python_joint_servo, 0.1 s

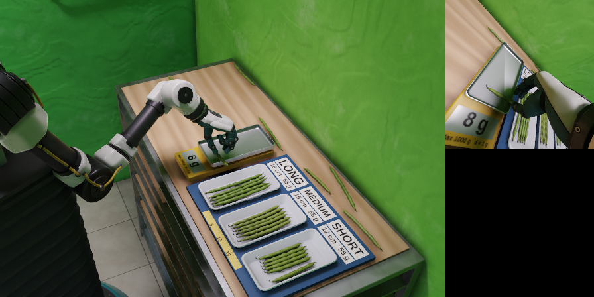R joints 20 -1 96 -28 -87 21, 504 -309 93, -10 -18 -98, 86 -51 0, 15, tips 16 32 125, 24 62 125, 6 62 126, -10 41 66, -22 39 59. Torso joints 428. Base. Camera -281 -968 966, 59 49 -65, 64 -77 0
arm.servo_j([0.350, -0.014, 1.670, -0.481, -1.513, 0.373])
arm.gripper.move(0.015)
arm.move_thumb(0.016, 0.032, 0.125)
arm.move_index(0.024, 0.062, 0.125)
arm.move_middle(0.006, 0.062, 0.126)
arm.move_ring(-0.010, 0.041, 0.066)
arm.move_little(-0.022, 0.039, 0.059)
torso.move(0.428)
base.move(0.000, 0.000, 0.000)

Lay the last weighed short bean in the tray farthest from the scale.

arm.servo_j([0.343, -0.037, 1.651, -0.474, -1.465, 0.333])
arm.move_middle(0.007, 0.062, 0.126)
arm.move_ring(-0.010, 0.040, 0.065)
arm.move_little(-0.022, 0.039, 0.060)
